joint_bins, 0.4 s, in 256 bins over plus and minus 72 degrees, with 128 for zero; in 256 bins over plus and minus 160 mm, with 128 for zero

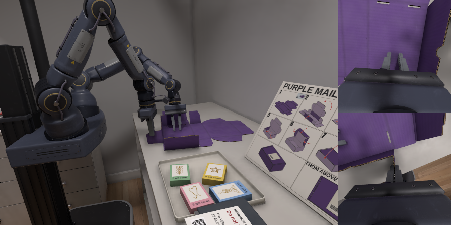R joints -21 41 -9 117 -33 28 62, 399 -118 55, 5 -1 -100, -31 -95 0, 2. L joints 5 68 29 78 -39 47 -59, 536 -3 17, -4 -32 -95, -99 11 0, 20. Torso joints 509. Base. Camera 355 -976 387, 14 95 -28, 98 -17 -8

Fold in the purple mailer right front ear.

124 129 125 128 131 126 137 92 128 128 128 128 128 128 128 47 128 128 128 128
